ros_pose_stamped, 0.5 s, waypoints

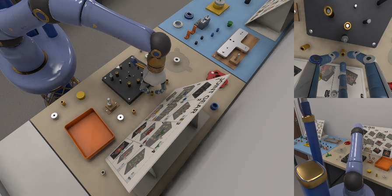R 522 391 901, -1 0 -100, 10 100 0, 26, tips 0 -21 147, 19 10 146, -18 10 146. Base. Camera 810 146 1517, -38 29 -88, 56 83 3
pose: {position: {x: 0.5224, y: 0.3912, z: 0.9014}, orientation: {x: -0.048, y: -0.999, z: 0.002, w: 0.007}}
gripper: {position: 0.0261}
thumb: {thumb_x: 0.0000, thumb_y: -0.0209, thumb_z: 0.1468}
index: {index_x: 0.0186, index_y: 0.0104, index_z: 0.1463}
middle: {middle_x: -0.0181, middle_y: 0.0103, middle_z: 0.1462}
base: {forward: 0.0000, left: 0.0000, turn_left: 0.000}

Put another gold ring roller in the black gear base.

pose: {position: {x: 0.5220, y: 0.3910, z: 0.8729}, orientation: {x: -0.048, y: -0.999, z: 0.001, w: 0.006}}
gripper: {position: 0.0264}
thumb: {thumb_x: 0.0000, thumb_y: -0.0211, thumb_z: 0.1467}
index: {index_x: 0.0190, index_y: 0.0104, index_z: 0.1463}
middle: {middle_x: -0.0182, middle_y: 0.0105, middle_z: 0.1461}
